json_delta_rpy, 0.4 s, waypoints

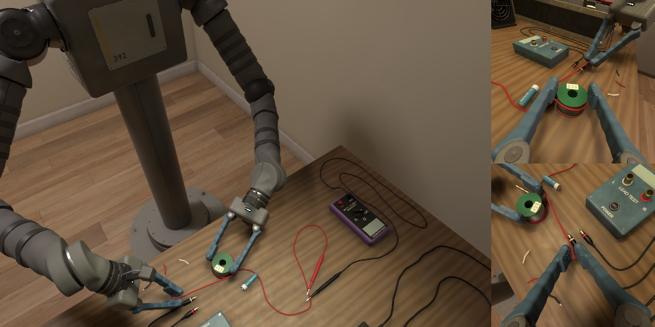R 614 -255 33, 34 49 -81, 83 -56 0, 7. L 616 -118 38, 32 -90 -31, -94 -34 0, 52. Camera 924 -290 798, -51 42 -75, 64 77 -1

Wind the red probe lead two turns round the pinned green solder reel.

{"right": {"position": {"x": -32.8, "y": 7.1, "z": -6.6}, "rotation": {"roll": 0.2, "pitch": 0.4, "yaw": -1.7}, "grip": 0.00}, "left": {"position": {"x": 1.1, "y": 2.1, "z": 0.0}, "rotation": {"roll": 0.1, "pitch": 0.0, "yaw": 0.3}, "grip": 0.41}}
